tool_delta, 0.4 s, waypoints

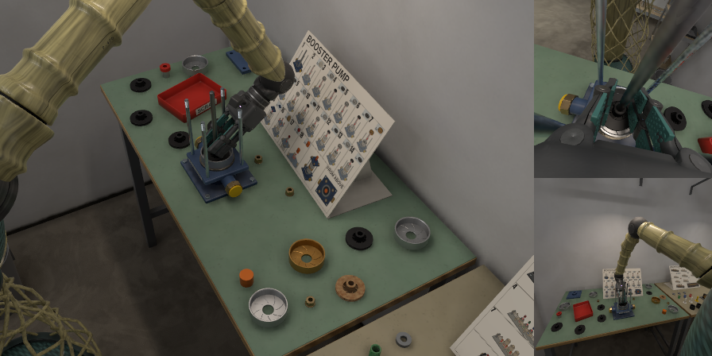R -129 1001 1102, -68 63 -37, -48 0 88, 30. Base. Camera 1112, 0 71 70, 100 0 0

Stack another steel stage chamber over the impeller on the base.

R496511375501496499500 B500500500
